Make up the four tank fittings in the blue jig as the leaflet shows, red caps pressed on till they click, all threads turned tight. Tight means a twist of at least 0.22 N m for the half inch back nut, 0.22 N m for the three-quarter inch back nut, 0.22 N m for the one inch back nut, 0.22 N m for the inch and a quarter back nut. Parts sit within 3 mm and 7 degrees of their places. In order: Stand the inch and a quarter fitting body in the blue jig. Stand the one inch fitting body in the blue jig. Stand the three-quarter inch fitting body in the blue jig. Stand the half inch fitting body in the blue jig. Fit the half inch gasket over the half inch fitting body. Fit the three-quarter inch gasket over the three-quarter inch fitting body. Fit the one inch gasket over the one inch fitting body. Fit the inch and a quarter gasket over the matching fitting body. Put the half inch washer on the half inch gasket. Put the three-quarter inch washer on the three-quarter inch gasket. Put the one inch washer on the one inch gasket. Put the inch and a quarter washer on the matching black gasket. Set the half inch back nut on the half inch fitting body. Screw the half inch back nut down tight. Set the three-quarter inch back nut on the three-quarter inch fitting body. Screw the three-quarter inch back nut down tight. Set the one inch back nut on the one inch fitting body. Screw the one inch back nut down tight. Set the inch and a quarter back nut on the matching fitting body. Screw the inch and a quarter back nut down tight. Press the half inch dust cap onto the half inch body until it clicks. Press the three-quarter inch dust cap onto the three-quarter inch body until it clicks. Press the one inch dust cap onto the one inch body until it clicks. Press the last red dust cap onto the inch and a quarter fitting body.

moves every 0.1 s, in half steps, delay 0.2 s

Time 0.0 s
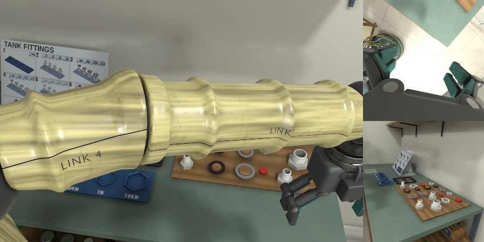C542 R562629333500600501599500512112e452547289

hold
B500500494
B500500480
R501500498 B500500462
B500500448
R503500495 B500500440
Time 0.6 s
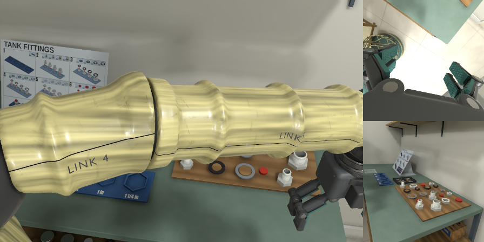C542 R567629327501600500600499508112e454547288

R501498497 B500500439
B500500446
B500500459
R496500502 B500500476
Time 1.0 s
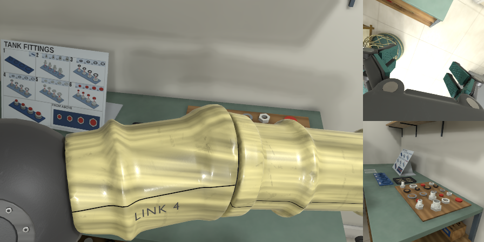C542 R586629300500600501600500491112e468547282

R496498505 B503500492
R496498505 B512500500
B525500501
B538500500
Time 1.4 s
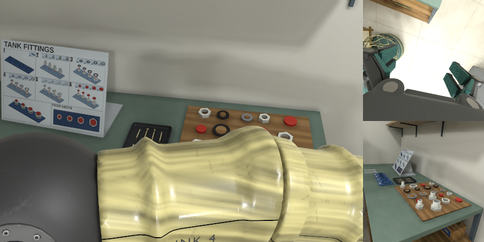C542 R592629292500600501599500485112e474547279

B549500500
B556500500
B561500499
B562500499
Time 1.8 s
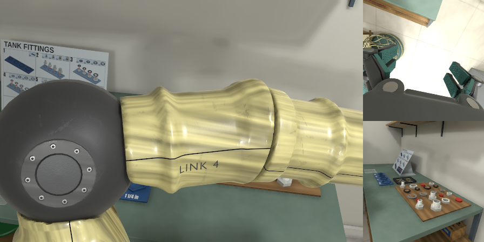C542 R594629310500600501599500485112e476547294

B560500499
B555500500
B547500500
B537500500
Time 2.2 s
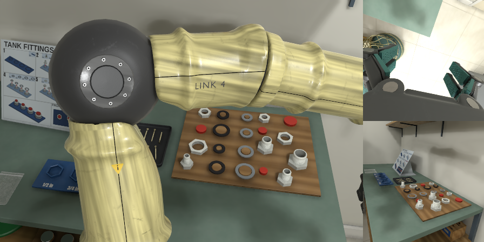C542 R598629335500600500599500485112e480547320

R498498497 B524500499
hold
hold
hold
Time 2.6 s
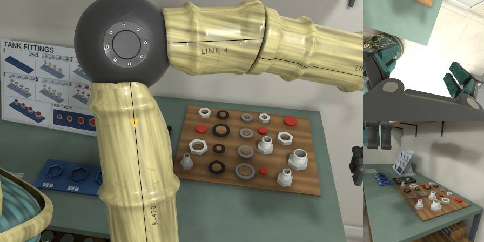C542 R600629349500600500599500484112e482547336

hold
hold
hold
hold
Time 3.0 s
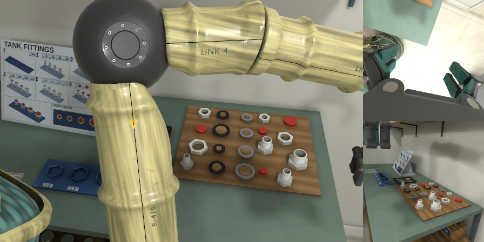C542 R600629349500600500599500484112e482547336

E507502
E525507
E544511
E548512
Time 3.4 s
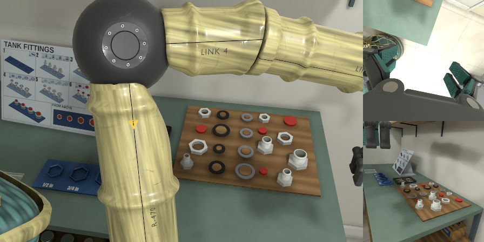C542 R600629348500600500599500484112e482547336

hold
hold
hold
hold
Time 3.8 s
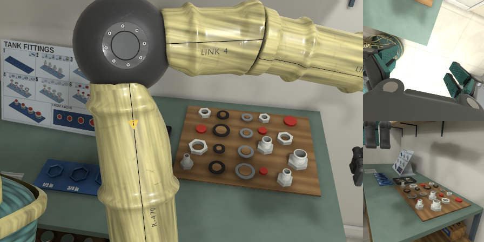C542 R600629348500600500599500484112e482547336

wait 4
R498502501
R499508503499500503500
R498514507495500504500e513500502
R499522509494502506500e517498500
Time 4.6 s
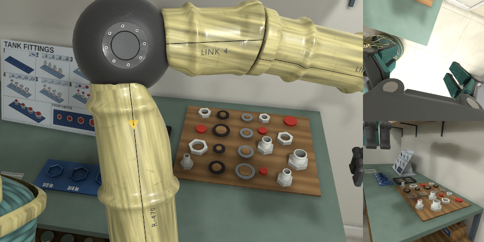C542 R600629348500600500599500484112e482547336

R497528510492502507500e523498500
R494534513491502510500e528500501
R493540515489502510500e533500503
R492546520487500511500e537500504
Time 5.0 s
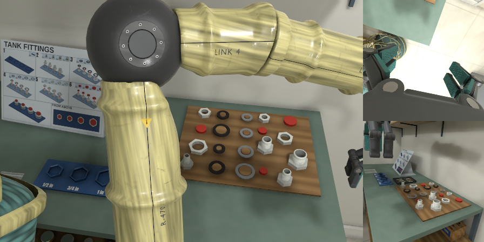C542 R600635350495600495599504483112e486547337

R490550520485500512500e543500502
R489554523485500512500e549502502
R487556524483500512500e553504501
R484558527481500513500e558504501
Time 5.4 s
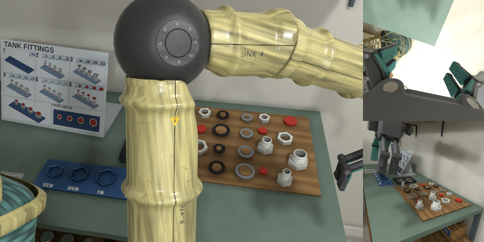C542 R598645355487598485598511482112e494547337

R481560530481500513500e561506500
R479560531481498511500e565506499
R477560531482498508500e567508498
R474558534482498508500e571510497
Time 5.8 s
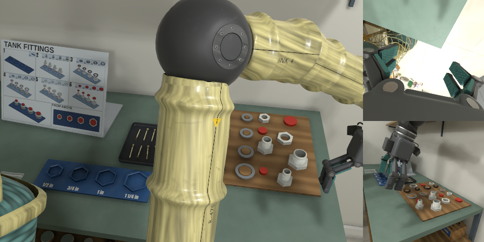C542 R594658361478593471597517480112e506548338

R471558538481496507500e575514495
R470554542483494506500e576516493
R469550545486492503500e575518491
R467546545487492500500e576520488
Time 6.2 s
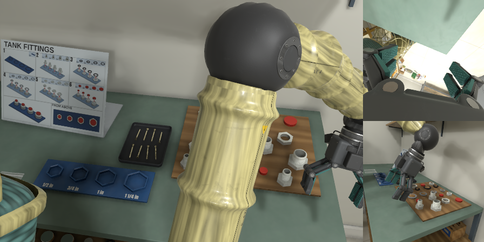C542 R589671369474586457596519480112e521551338

R464540548491494499500e578522488
R465534552492494496500e580524485
R465528557496492495500e579528483
R465520559500492494500e578530481
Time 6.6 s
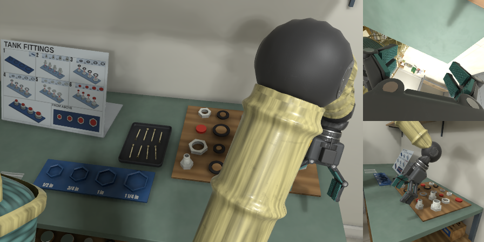C542 R582681379477582447597517483112e537556336

R466512560504494492500e577532478
R468506560507496491500e577534478
R470502561509498490500e577538478
R472498560512498492500e575542478
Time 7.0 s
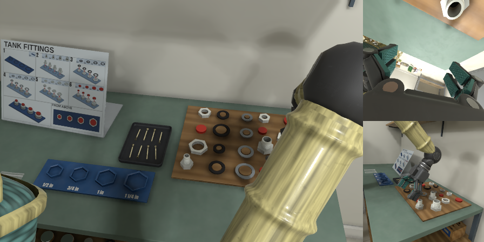C542 R574685392484583446599511489112e554562333

R473498558514496493500e574546481
R478498552515496495500e571550484
R482500546515496495500e569554485
R485502543516496497500e567558485
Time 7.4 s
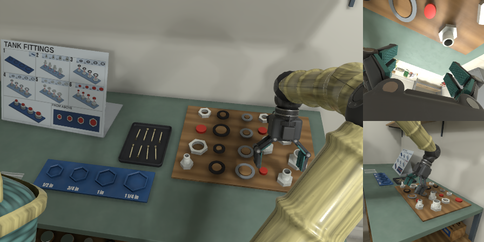C542 R569685405492588453600505492112e569571330

R489500542516496499500e563558487
R497498539516496499500e559560486
R500494536518498498500e556558485
R505492532518500498500e553556482
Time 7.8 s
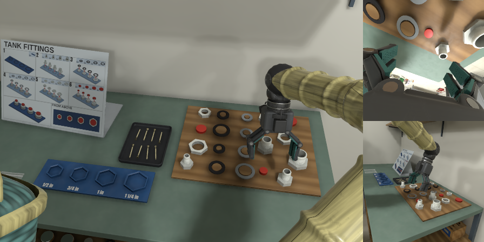C542 R566685415495593463600503496112e583583327

R509488531518502498500e547554482
R514486527516504497500e542554481
R517482526516506497500e540550480
R520480523518506498500e537546479
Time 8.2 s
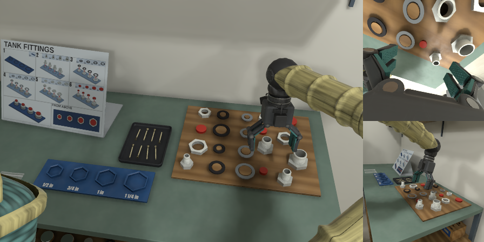C542 R568683422497597475600502496112e594595324

R522478520516506499500e533542478
R522480516514506497500e529538479
R524482513514508497500e524534479
R523482511514508497500e523532480
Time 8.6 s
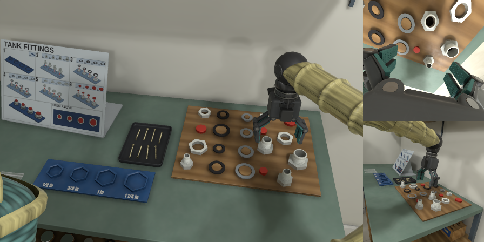C542 R573679427498599487600501491112e602605319

R522482507512506498500e519528483
R519484506508506499500e514522487
R516488505506506500500e511516488
R512490504506504498500e509514490
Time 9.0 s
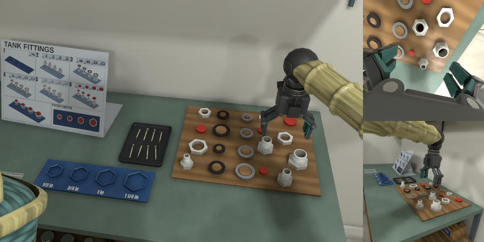C542 R578675429499600496599500486112e607612315

R509492501506502498500e508512493
R504494501504502499500e504508494
hold
hold
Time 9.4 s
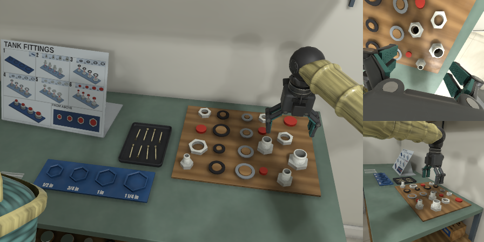C542 R581674430500600500599500483112e609615313

hold
hold
hold
R498498501
R496498501
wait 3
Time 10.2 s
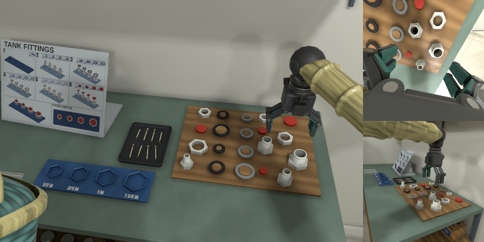C542 R581673430500600500598500483112e609615313

R508506499500500500460
R517514500500500500460
R534526501500500500460
R547538501500500500469
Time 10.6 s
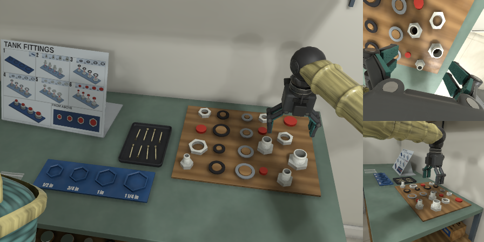C542 R582674430500600500598500483102e609616313

R555544500
R553542501
R539530501500498500500e509522497
R523516500
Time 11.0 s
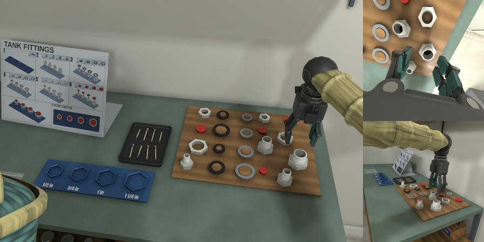C542 R593683430500600500598500483061e611619312

R510508499
hold
hold
hold
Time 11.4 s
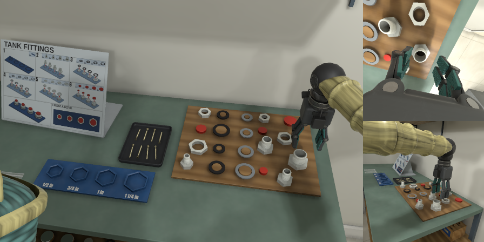C542 R597686430500600500599500483061e612622311

hold
R495508498500508500500
R490518497500516500500
R487530494500524500500
R487538494500526500500
R492546494500518500500
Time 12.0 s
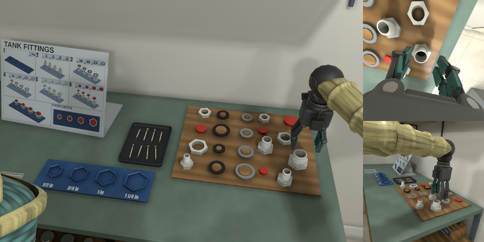C542 R596688430500600500597500478061e612623311

R495550498500508500500
R498542501e505520502
R498530501
R498516501
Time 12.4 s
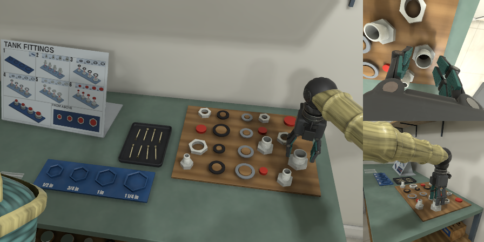C542 R595698429500600500594500465061e613624311

hold
hold
R499498498500502500474
hold
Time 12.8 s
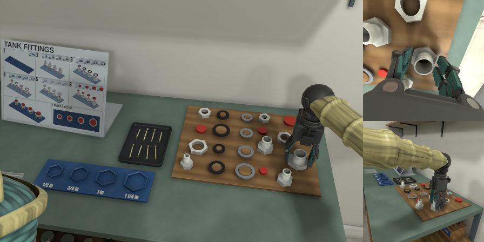C542 R595703429500600500594500465061e613627312

hold
hold
hold
hold
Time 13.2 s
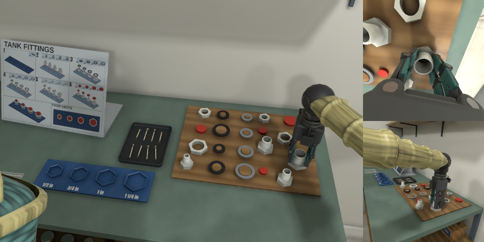C542 R595703429500600500593500464038e613627312

R498488501
R498472501
R497448499
R491430499
R468428494
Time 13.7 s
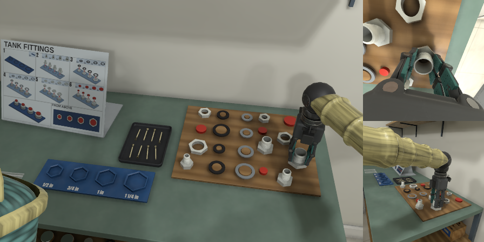C542 R595700429500600500593500464038e613626311

R442442490499498498500e493480498
R415466487499496498500e494486502
R399488484500494500500
R392498482
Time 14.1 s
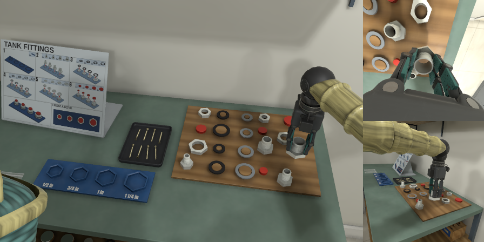C542 R588686428500600500593500464038e612621310

R390500483499496503500e487480517
R390500483499494503500e486482522
R392502482e483480525
R390500481500496500500e479476531
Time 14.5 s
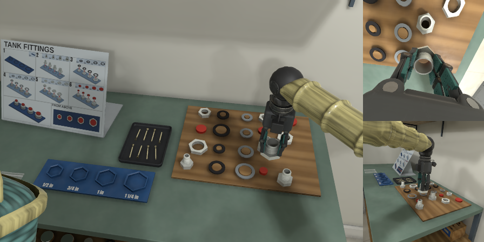C542 R566685424501600500595500468038e609616313

R388498482500494500500e476474534
R389500483501494502500e473474537
R390502483499496503500e469472540
R392500482499496503500e466472543
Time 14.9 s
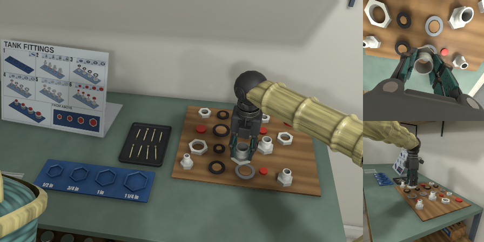C542 R543685420501600500596499471038e605611319

R390500483501494502500e463470545
R390500483e458470549
R390500483501496502500e454470550
R392500482498496501500e449470554
